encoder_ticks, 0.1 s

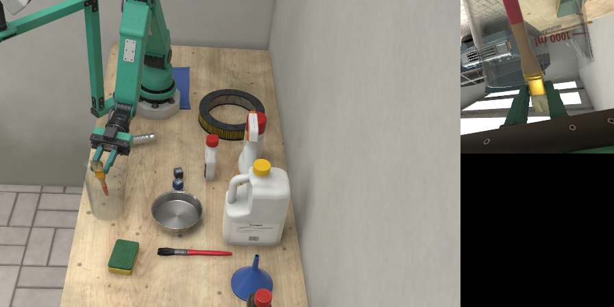R joints 59 23 134 -57 0, 276 -459 180, 51 -84 -17, 86 52 0, 26. Camera 1293 -1175 1362, -46 58 -67, 73 68 9
2718,2312,3572,1398,2048,26

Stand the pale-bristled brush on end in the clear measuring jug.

2718,2348,3585,1350,2048,0
